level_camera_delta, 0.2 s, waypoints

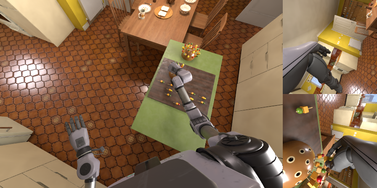R 290 711 491, 43 53 73, -89 16 42, 1, tips 15 37 124, 22 60 125, 5 45 63, -12 43 56, -28 40 51. L -355 580 -4, -63 61 49, -1 62 -78, 96, tips 15 12 123, 26 -105 124, 5 -106 125, -16 -106 122, -40 -102 103. Base. Camera 840, 0 95 31, 100 0 0

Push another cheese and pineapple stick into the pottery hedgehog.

R503501502500499501499t507526489i498475488m500500500r500500500l500500500 Lm500500500 B500500500
